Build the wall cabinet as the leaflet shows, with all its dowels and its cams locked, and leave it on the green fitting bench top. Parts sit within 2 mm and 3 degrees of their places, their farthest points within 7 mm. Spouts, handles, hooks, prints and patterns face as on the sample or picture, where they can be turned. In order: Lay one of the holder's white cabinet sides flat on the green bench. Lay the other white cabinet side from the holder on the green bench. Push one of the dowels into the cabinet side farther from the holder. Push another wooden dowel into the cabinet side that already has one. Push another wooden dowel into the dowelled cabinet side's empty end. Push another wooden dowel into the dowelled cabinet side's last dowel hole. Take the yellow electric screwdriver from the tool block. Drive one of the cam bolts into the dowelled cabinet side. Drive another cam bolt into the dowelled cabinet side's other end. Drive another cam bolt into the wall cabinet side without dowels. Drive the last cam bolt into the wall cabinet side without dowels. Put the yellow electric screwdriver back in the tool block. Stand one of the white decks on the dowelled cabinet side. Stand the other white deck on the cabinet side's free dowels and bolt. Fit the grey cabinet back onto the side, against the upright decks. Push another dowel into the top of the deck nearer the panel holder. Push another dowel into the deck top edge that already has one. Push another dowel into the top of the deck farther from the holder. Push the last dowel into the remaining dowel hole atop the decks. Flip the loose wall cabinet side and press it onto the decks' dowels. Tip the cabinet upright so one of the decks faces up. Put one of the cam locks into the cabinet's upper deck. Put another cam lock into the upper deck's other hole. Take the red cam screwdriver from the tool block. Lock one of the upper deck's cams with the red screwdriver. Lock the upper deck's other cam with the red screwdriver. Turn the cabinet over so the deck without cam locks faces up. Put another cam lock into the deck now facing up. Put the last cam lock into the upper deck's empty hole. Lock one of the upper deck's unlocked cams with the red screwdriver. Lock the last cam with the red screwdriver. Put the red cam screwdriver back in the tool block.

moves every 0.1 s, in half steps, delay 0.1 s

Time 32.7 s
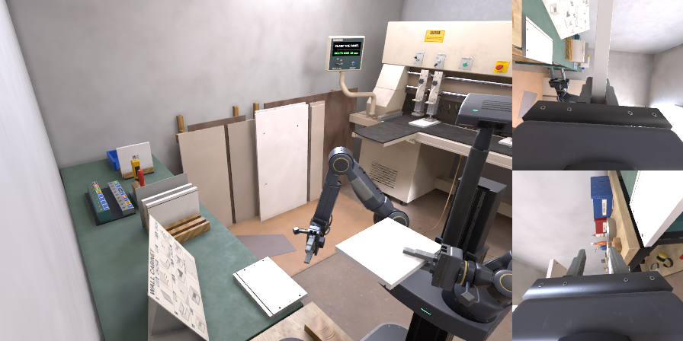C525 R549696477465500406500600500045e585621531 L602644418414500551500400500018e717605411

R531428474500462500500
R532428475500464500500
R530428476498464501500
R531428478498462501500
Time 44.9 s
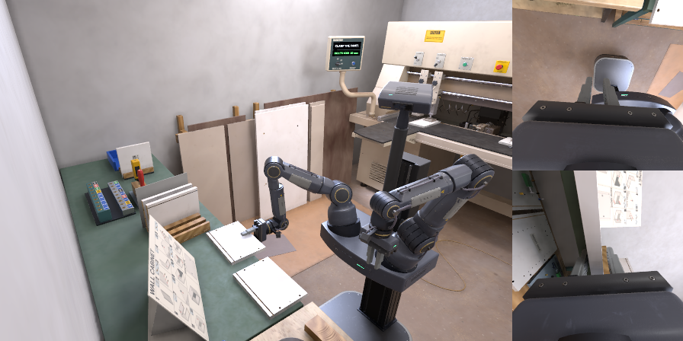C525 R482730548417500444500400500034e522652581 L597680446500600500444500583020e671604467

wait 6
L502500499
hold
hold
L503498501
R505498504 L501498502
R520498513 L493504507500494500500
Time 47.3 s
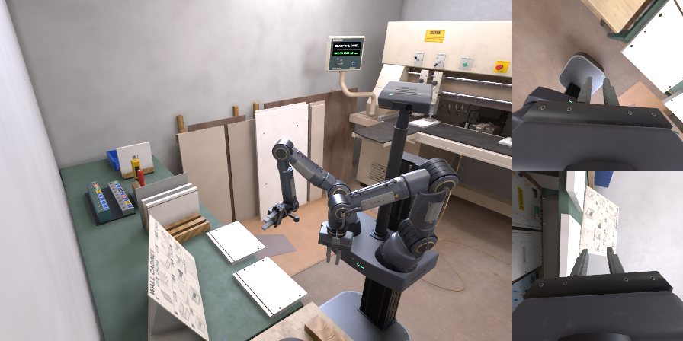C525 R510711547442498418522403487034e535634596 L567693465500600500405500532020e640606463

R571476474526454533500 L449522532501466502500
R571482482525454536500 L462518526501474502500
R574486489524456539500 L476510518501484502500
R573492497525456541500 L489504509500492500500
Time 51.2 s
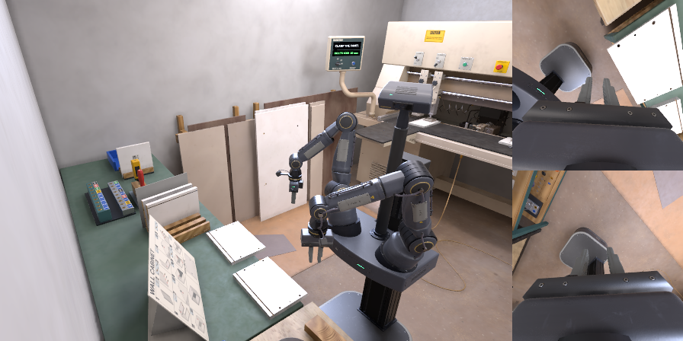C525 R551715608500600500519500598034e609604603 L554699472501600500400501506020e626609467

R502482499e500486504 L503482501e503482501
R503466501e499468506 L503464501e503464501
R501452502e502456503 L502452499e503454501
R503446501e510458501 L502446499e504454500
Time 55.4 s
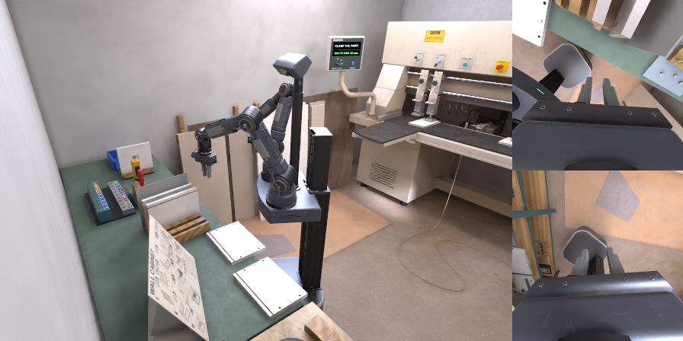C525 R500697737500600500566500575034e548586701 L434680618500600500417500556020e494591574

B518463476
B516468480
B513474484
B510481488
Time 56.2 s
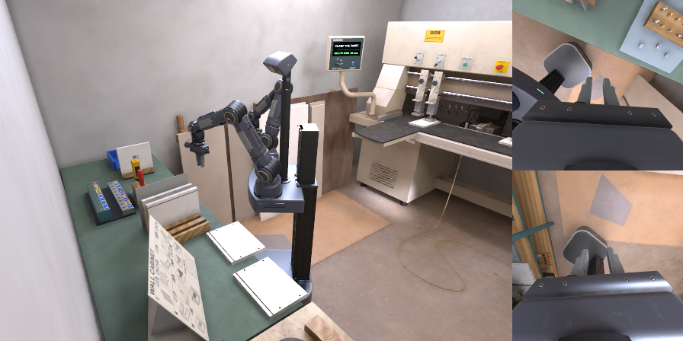C525 R498697760500600500573500568034e543586722 L422680649500600500423500563020e476591602

B521515500
B523516500
B514510500
hold
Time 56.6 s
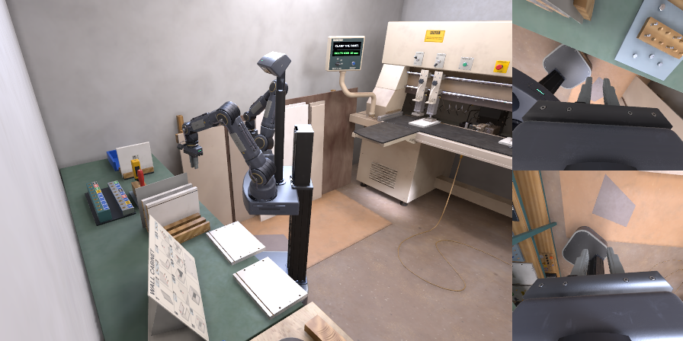C525 R489697754500600500573500568034e535586718 L413681642500600500422500563020e469591597

hold
hold
hold
hold
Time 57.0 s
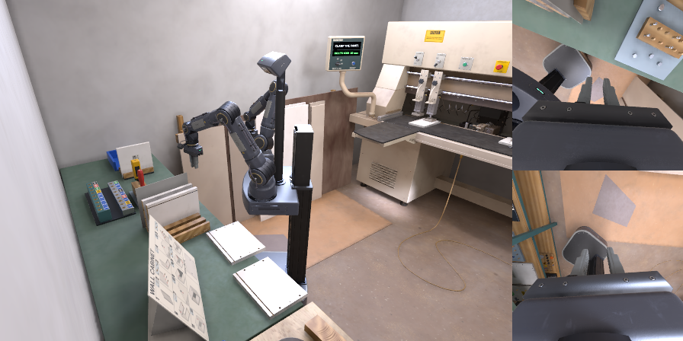C525 R490697755499600500573501568034e534586717 L414680643500600500423500563020e468591597

hold
hold
L484510505500496500500
L468522508500490500500
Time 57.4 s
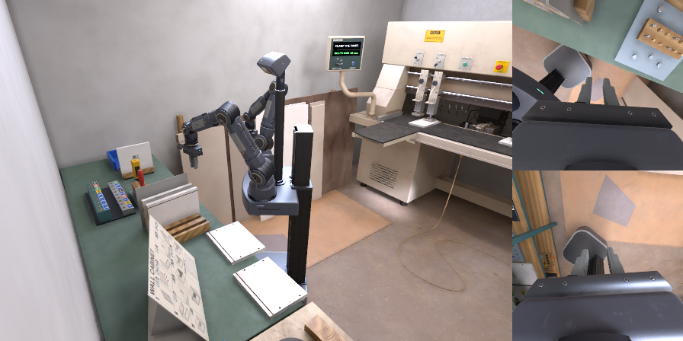C525 R490697755500600500573500568034e534586717 L413680643500600500422500563020e468591596

L447536514500484500500
L435546517500480500500
L425554519500478500500
L420556519500478500500
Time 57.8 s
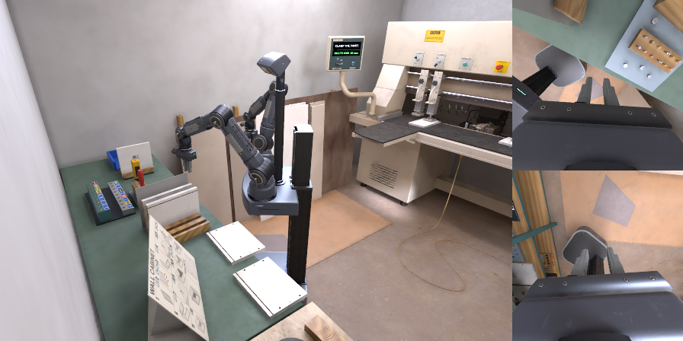C525 R490697755499600500573500568034e534586717 L404687645500600500416500554020e460596602

L420556519500476500500
L420556519500476500500
L422556518499476503500
L422556518499476503500
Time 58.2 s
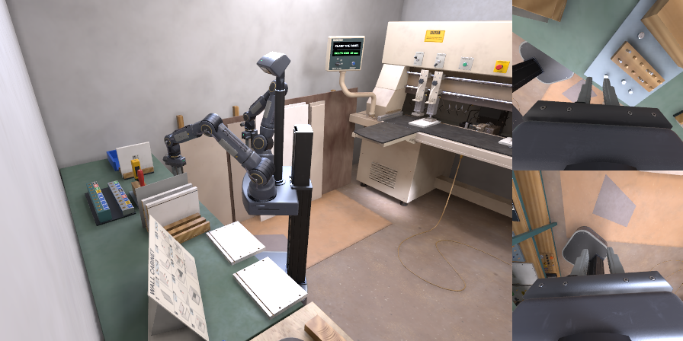C525 R490697755500600500573500568034e534586717 L385701649501600500407501537020e446608611

L425554519500476500500
L432552516500480500500
L457548510501488502500
L480536506501494502500
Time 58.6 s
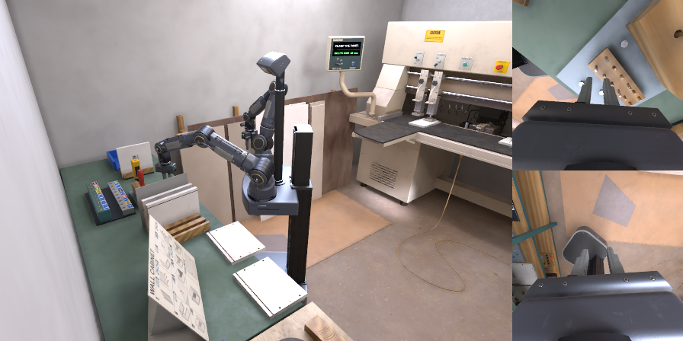C525 R490697755500600500573500568034e534586717 L370712653501600500402501522020e436626619

L494520501
hold
L501500502
hold
hold
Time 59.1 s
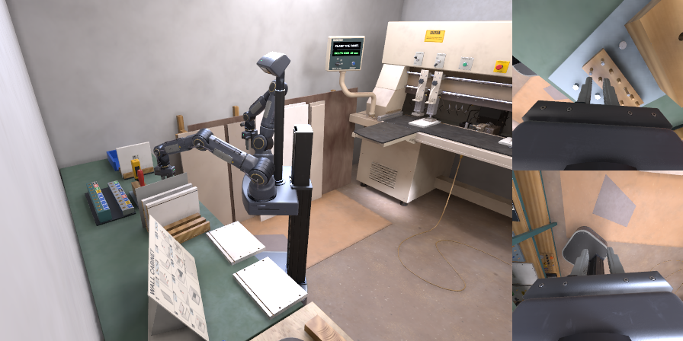C525 R490697755500600500573500568034e534586717 L368716653500600500402500520020e434630620

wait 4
L498502504
hold
hold
hold
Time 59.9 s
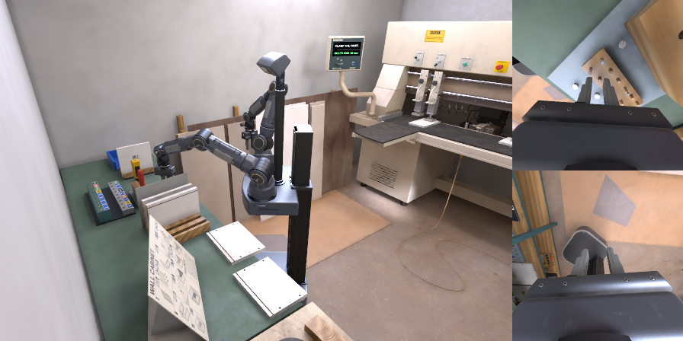C525 R490697755500600500573500568034e534586717 L368716653500600500402500520020e434631621

L502514499498500501500
L503528498
L502532499
L499528498500500500480
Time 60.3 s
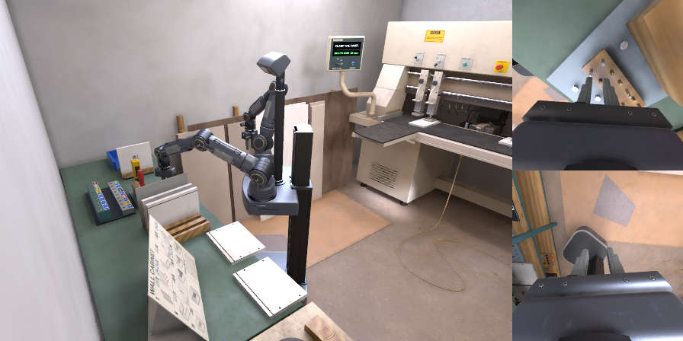C525 R490697755500600500573500568034e534586717 L369719653500600500402500520020e433631621

L498520501
hold
hold
L504520500
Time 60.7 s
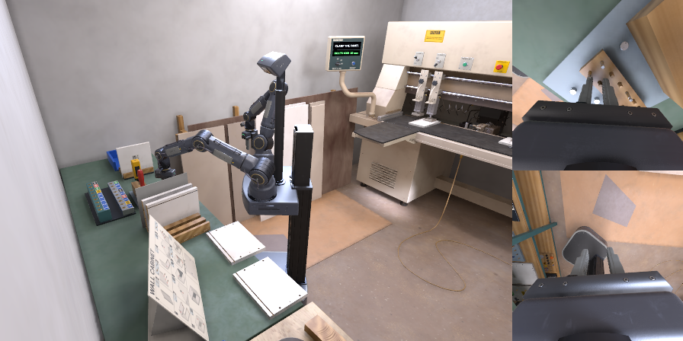C525 R490697755499600500573500568034e534586717 L368721653498600501402498520010e433632621

hold
hold
hold
hold
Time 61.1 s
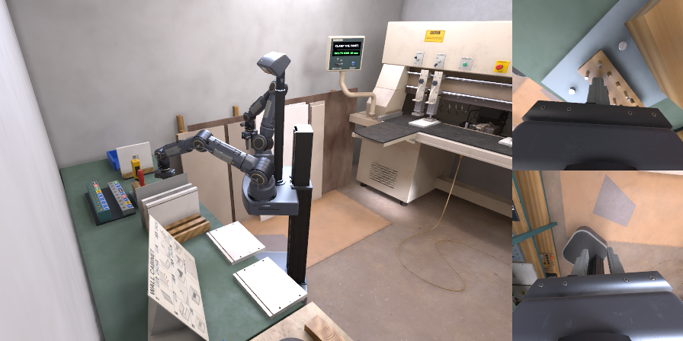C525 R490697755500600500573500568034e534586717 L367721653498600501402498520000e433632621

hold
hold
hold
hold
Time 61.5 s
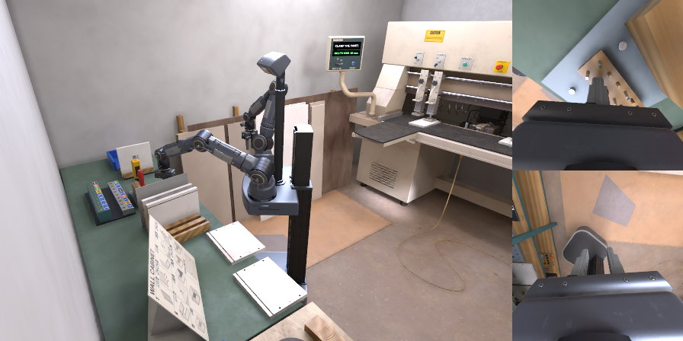C525 R490697755500600500573500568034e534586717 L367721653498600501402498520000e433632621

hold
L509504499
L507488500498500497520
L498474508
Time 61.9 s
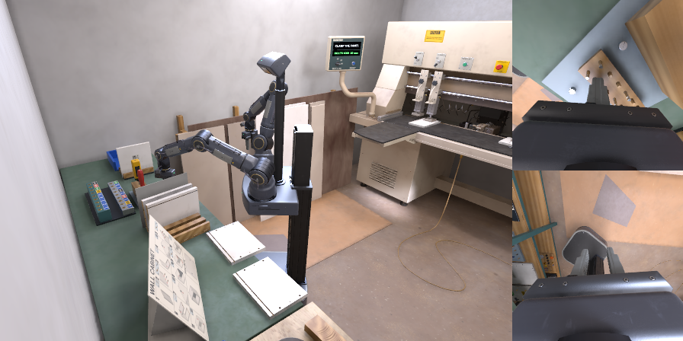C525 R490697755500600500573500568034e534586717 L368721653499600500402499520000e433632621

L490468518
L492480514
hold
hold
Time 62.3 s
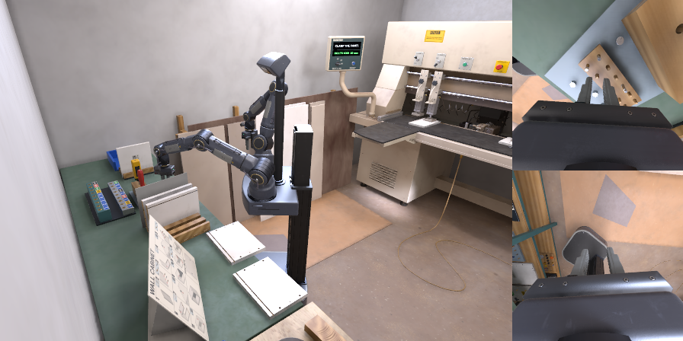C525 R490697755500600500573500568034e534586717 L367716655499600500402499520020e434632622

hold
hold
hold
hold
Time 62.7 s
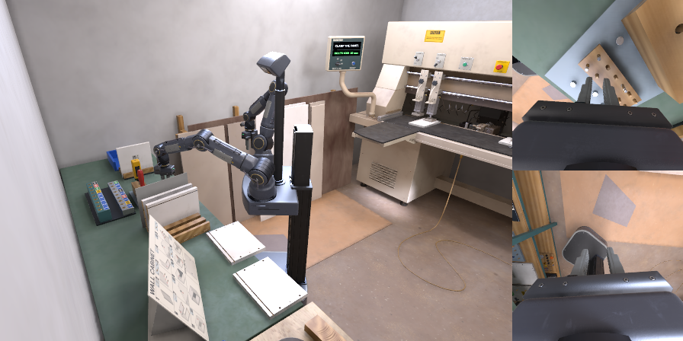C525 R490697755500600500573500568034e534586717 L367716655499600500402500520020e434632622

hold
hold
hold
hold
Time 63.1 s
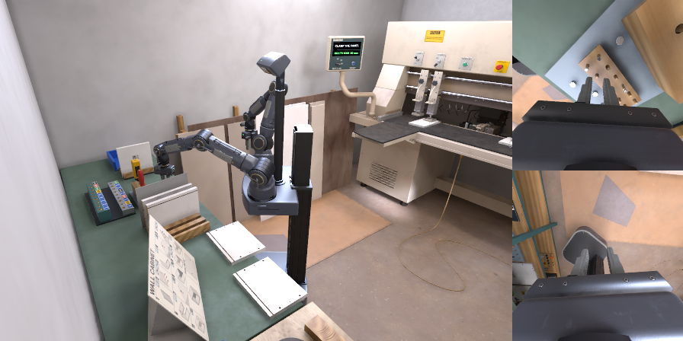C525 R490697755500600500573500568034e534586717 L367716655499600500402500520020e434632622

hold
hold
hold
L501516502499500498500
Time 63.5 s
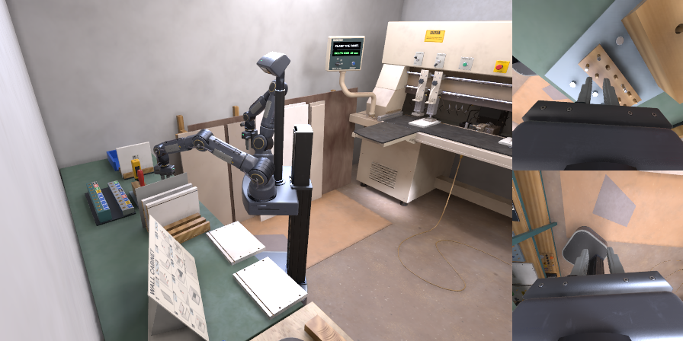C525 R490697755500600500573500568034e534586717 L367716655499600500402499520020e434632622

L501532502
L501536502
L500530500500498500480
L500520500
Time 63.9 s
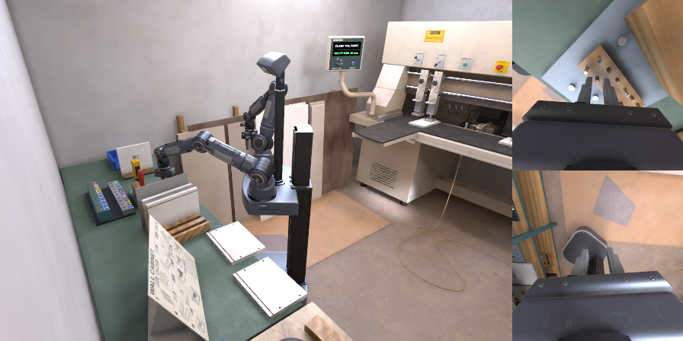C525 R490697755500600500573500568034e534586717 L367721655500600500402500520020e433635623

L500510500
hold
hold
hold
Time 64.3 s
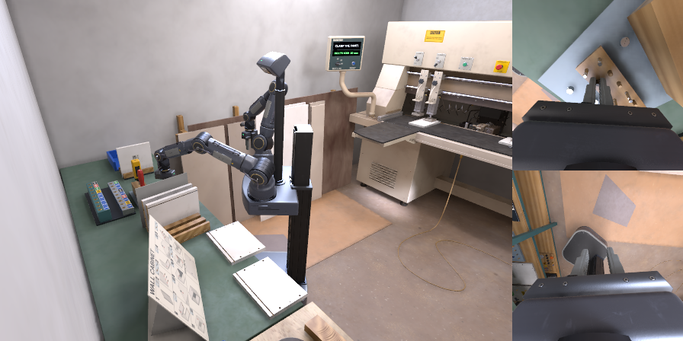C525 R490697755500600500573500568034e534586717 L367723655500600500402500519006e432636623

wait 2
L501482502
L501460502
L500434500500502500500
L503416493502504499500
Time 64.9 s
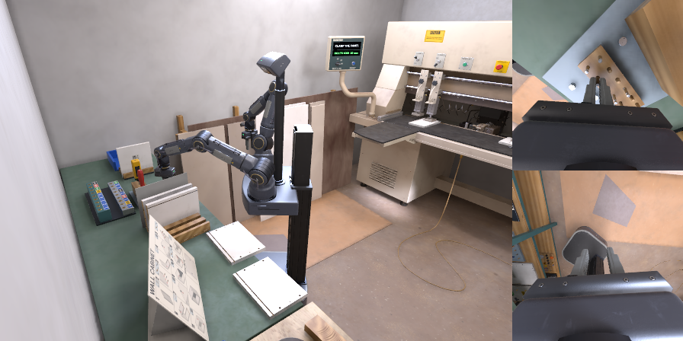C525 R490697755500600500573500568034e534586717 L368718655500600500402500519006e433634623

L511404479502508499500e518446468
L519400462501512497500
L525402449502516496500
L526408444502516496500
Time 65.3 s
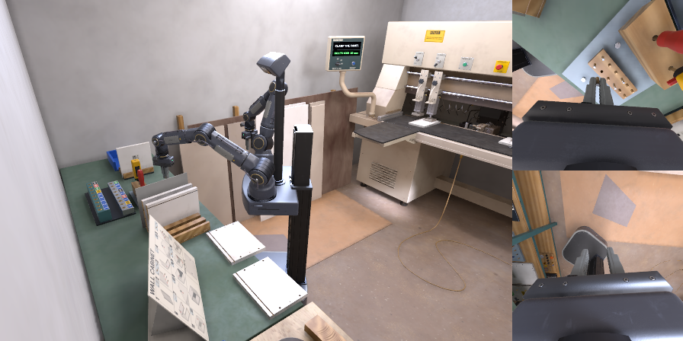C525 R490697755500600500573500568034e534586717 L370697649501600501403501526006e437622616

L529412437503516498500
L533418432503518498500
L535426428502518496500
L537432423502516496500
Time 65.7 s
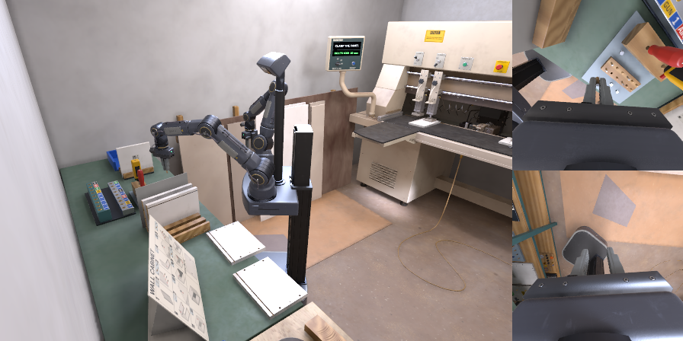C525 R490697755500600500573500568034e534586717 L377678635503600503408501539006e445609604

L541440418503516498500
L546450415503516498500
L549460413503516501500
L552468409503516501500
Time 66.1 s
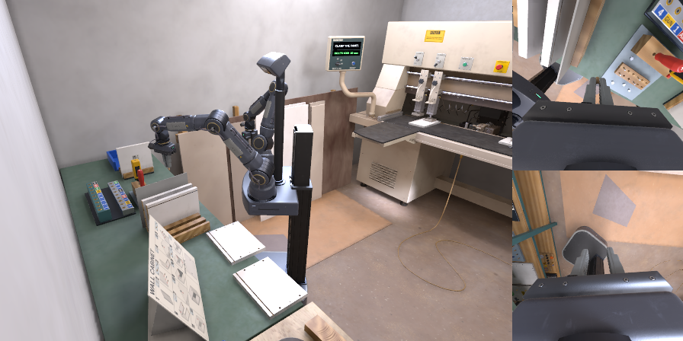C525 R490697755500600500573500568034e534586717 L386666616504600506413501550006e456599591

L556476408502514499500
L557486410502514499500
L560494408501514502500
L563500409501512502500
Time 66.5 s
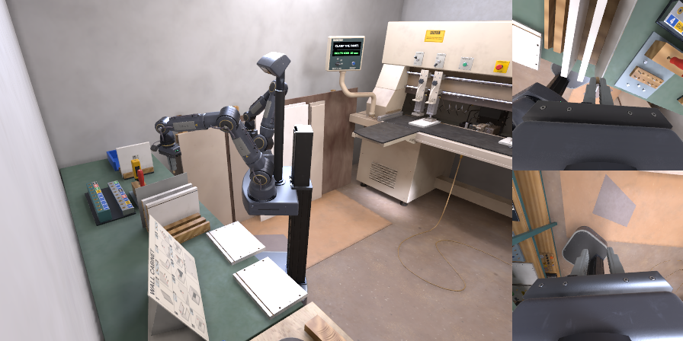C525 R490697755500600500573500568034e534586717 L399662596504600507419499559006e470592580

L565506412500510500500
L565512412500510500500
L565518415501510502500
L567522415501510502500
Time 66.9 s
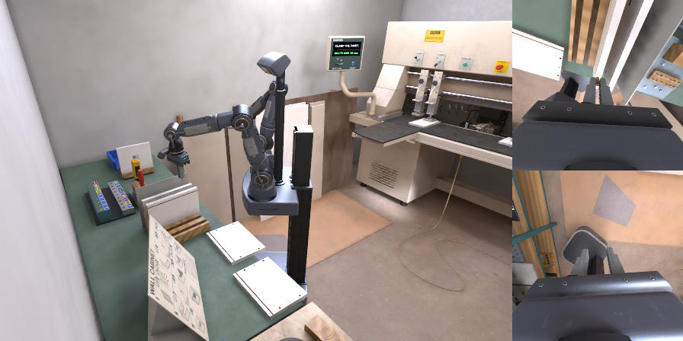C525 R490697755500600500573500568034e534586717 L413664576503600508424497565006e485589572

L567526418498510501500
L568530420498510501500
L567534423498508501500
L569538422498508501500
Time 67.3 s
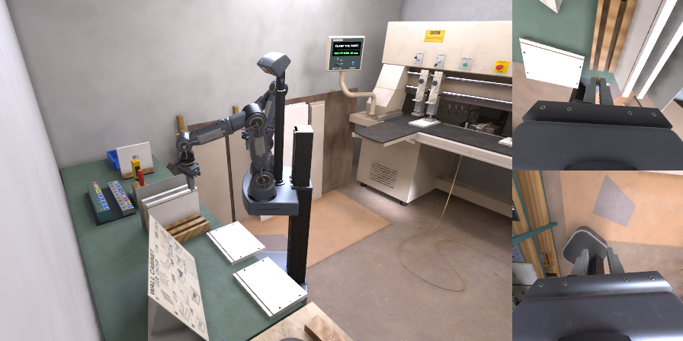C525 R490697755500600500573500568034e534586717 L428670558502600508430496571006e498587569

L570538423498508501500
L570540423498508501500
L568544427497506502500
L566546428496506500500
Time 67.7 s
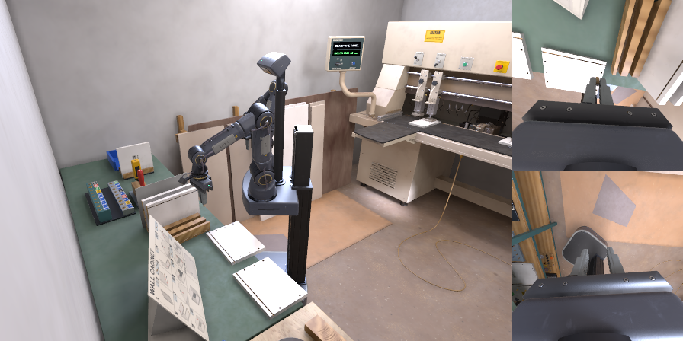C525 R490697755500600500573500568034e534586717 L444678541501600507434495575006e505586570

L567548430496506500500
L569550429497506499500
L569550429497506499500
L565550431496506500500
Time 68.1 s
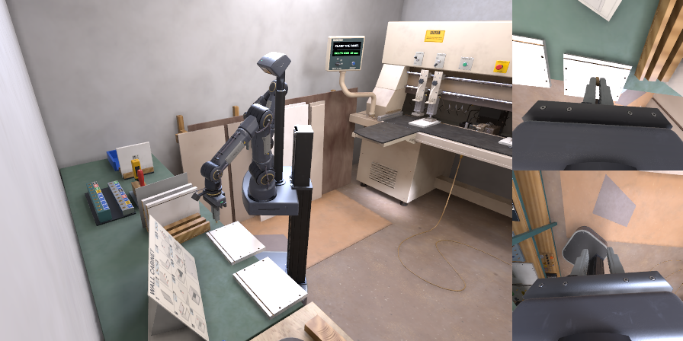C525 R490697755500600500573500568034e534586717 L457688527501600506437496577006e504587569

L566552433496506500500
L568556432496506500500
L565556431496506500500
L565558431496506500500
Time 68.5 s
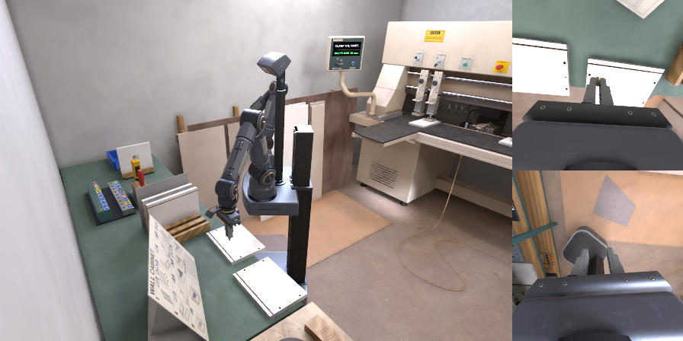C525 R490697755499600500573500568034e534586717 L472699511500600503440497580006e496590564

L563556435496506500500
L557554441494504499500
L540550458
L519542481497502499500
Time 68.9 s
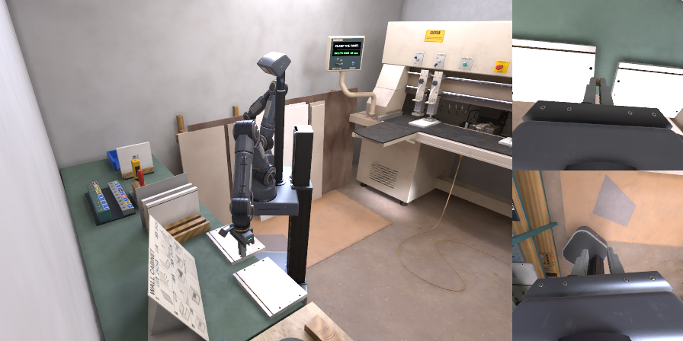C525 R490697754499600500573500568034e534586717 L487713495500600500443500582006e489598552

L504524495
hold
hold
hold
hold
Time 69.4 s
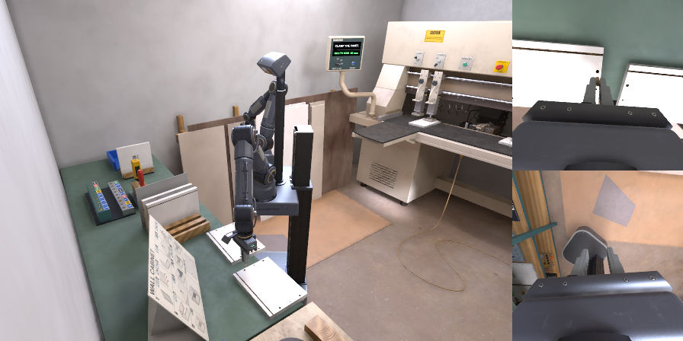C525 R490697755500600500573500568034e534586717 L488718494500600500444500583006e488601548

hold
hold
hold
hold
L497498502
hold
L497498502
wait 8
L497502502
L496508500
L496510498
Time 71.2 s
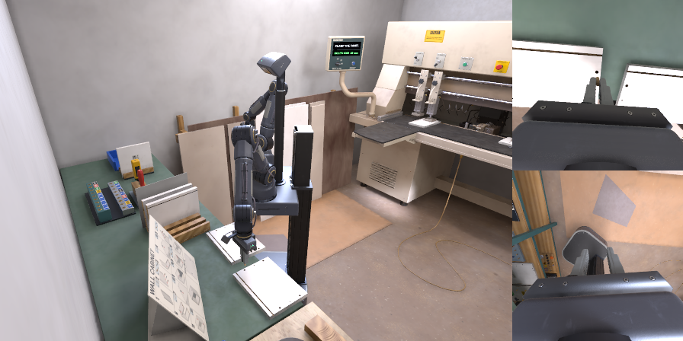C525 R490697755500600500573500568034e534586717 L488718494500600500444500583006e488601548

L496510498
L497510499
L497510499
L496510500
